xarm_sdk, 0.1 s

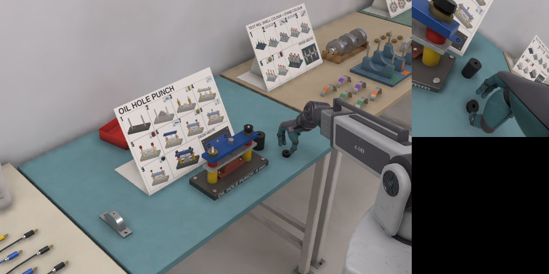R 576 -342 862, 1 1 -100, 91 -41 0, 41, tips 15 19 122, 24 75 123, 6 75 123, -8 29 69, -17 31 60. Base. Camera -96 909 1858, 53 -63 -57, -77 -64 0
arm.set_servo_cartesian([576.3, -342.1, 862.4, 179.9, -0.5, 65.9])
arm.set_gripper_position(371)
arm.move_thumb(15.1, 19.2, 121.8)
arm.move_index(24.3, 74.5, 122.9)
arm.move_middle(6.4, 75.3, 123.0)
arm.move_ring(-7.7, 29.3, 68.7)
arm.move_little(-17.4, 30.6, 60.4)
base.move(0.0, 0.0, 0.0)

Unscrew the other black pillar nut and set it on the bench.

arm.set_servo_cartesian([576.7, -341.6, 910.0, 180.0, -0.1, 52.7])
arm.set_gripper_position(382)
arm.move_thumb(15.0, 19.3, 121.8)
arm.move_index(24.3, 75.4, 122.8)
arm.move_middle(6.3, 75.9, 122.9)
arm.move_ring(-8.7, 29.8, 71.6)
arm.move_little(-17.4, 31.6, 65.1)
base.move(-0.2, 0.0, 0.0)
